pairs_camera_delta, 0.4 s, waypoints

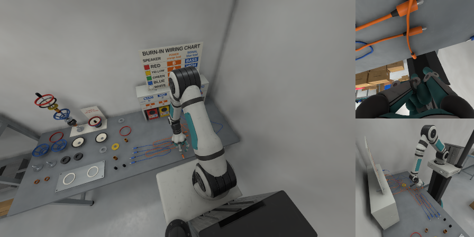R 30 237 897, 22 91 34, 55 18 -82, 47, tips 0 37 64, -16 13 81, 17 23 147, -17 23 146, 14 2 78. Base. Camera 918, 0 -61 -80

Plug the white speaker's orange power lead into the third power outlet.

position x=-3 y=+16 z=-3 rotation rx=-3.9 ry=+7.5 rz=+5.7 grip=-2 thumb thumb_x=+0 thumb_y=-3 thumb_z=+26 index index_x=+22 index_y=-15 index_z=-57 middle middle_x=+1 middle_y=+0 middle_z=-1 ring ring_x=-1 ring_y=+0 ring_z=+0 little little_x=-18 little_y=+3 little_z=-58 | base forward=+0 left=+0 turn_left=+0.0
